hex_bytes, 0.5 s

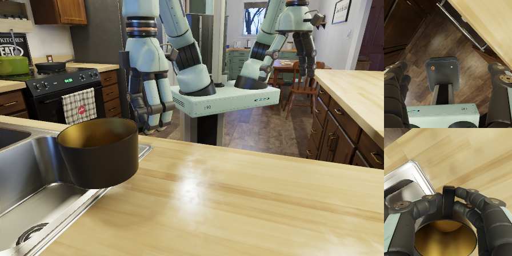R -97 178 486, 0 100 0, 65 0 -76, 18, tips 0 -20 175, 15 20 177, -15 20 177. L 286 101 709, 0 100 0, -89 0 -45, 152, tips 0 92 177, 15 -91 178, -15 -91 178. Camera 1218, 0 37 93, 100 0 0

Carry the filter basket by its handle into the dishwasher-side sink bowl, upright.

5F05848077FA801C91FA6800800800800800800800800800800800800800800800000800800800800800800800800800
